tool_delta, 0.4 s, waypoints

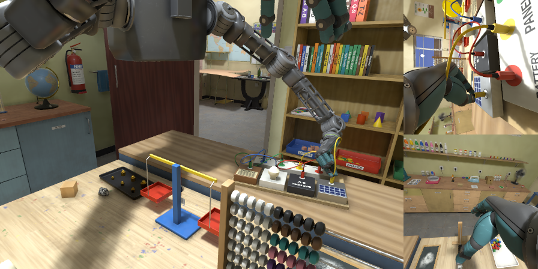R 129 -27 369, 39 89 22, 53 -2 -85, 96, tips 15 -12 123, 21 106 124, 4 106 125, -13 107 122. L 511 453 874, 24 70 -68, 93 4 37, 0, tips 11 -40 124, 16 -55 126, 7 -44 64, -10 -42 57. Base. Camera 539, 1 33 95, 100 -2 0

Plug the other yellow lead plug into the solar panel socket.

R500499499 L509499505499501501500t506487495i503516494m500499499r500499499 B500500500
